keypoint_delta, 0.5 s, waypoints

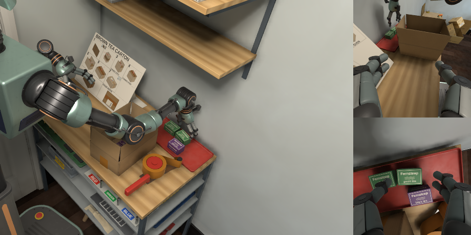R 226 1085 1124, 19 97 15, 60 0 -80, 87, tips 0 -53 146, 12 52 147, -12 51 147. L -282 955 1194, 78 50 -38, -44 0 -90, 99, tips 0 59 146, 12 -58 147, -12 -58 147. Base. Camera 1178, 11 67 74, 99 -16 0

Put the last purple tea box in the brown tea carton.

R465499438483501492504501522t500500500i500500500m500500500 L500500500498500495502500503t500501500i500500500m500500500 B500500500
